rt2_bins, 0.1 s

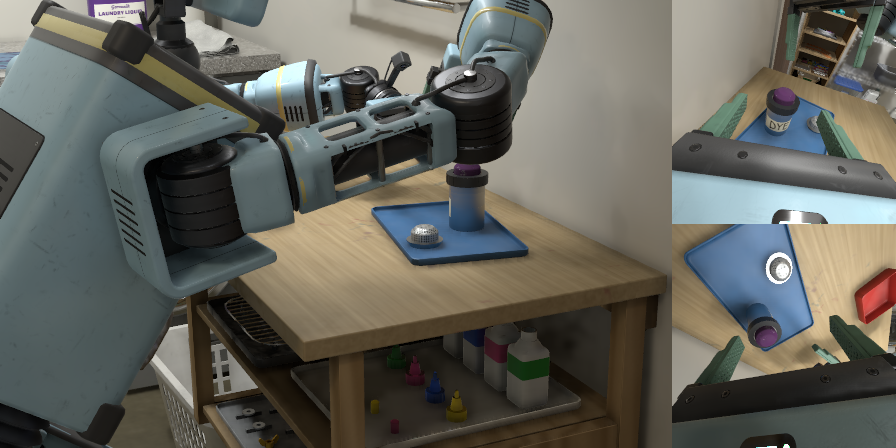R 590 -38 174, -14 34 -93, -85 44 29, 110. L 632 88 136, 7 -98 -21, -100 -7 0, 90. Base. Camera -386 -1380 543, 47 83 -30, 87 -50 -2

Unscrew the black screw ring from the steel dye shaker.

0 130 131 127 116 127 120 0 128 128 128 128 128 128 46 128 128 128
